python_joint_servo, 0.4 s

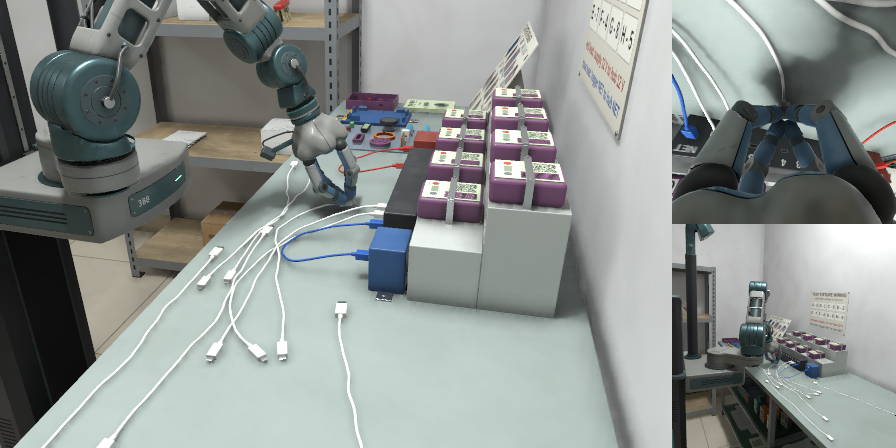R joints 43 -107 30 117 19 15 -12, 463 213 840, 41 11 -91, 33 91 26, 7, tips 0 -16 158, 17 0 159, 0 10 158, -9 0 158. Torso joints 575. Base. Camera 743 -795 1276, -26 86 -44, 96 28 -1
arm.servo_j([0.756, -1.867, 0.523, 2.049, 0.336, 0.254, -0.204])
arm.gripper.move(0.007)
arm.move_thumb(0.000, -0.016, 0.158)
arm.move_index(0.017, 0.000, 0.159)
arm.move_middle(0.000, 0.010, 0.158)
arm.move_ring(-0.009, 0.000, 0.158)
torso.move(0.575)
base.move(0.000, 0.000, 0.000)

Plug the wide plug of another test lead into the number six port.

arm.servo_j([0.718, -1.750, 0.392, 1.951, 0.313, 0.524, -0.249])
arm.gripper.move(0.000)
arm.move_thumb(0.000, -0.005, 0.153)
arm.move_index(0.002, 0.000, 0.151)
arm.move_middle(0.000, -0.002, 0.151)
arm.move_ring(0.005, 0.000, 0.150)
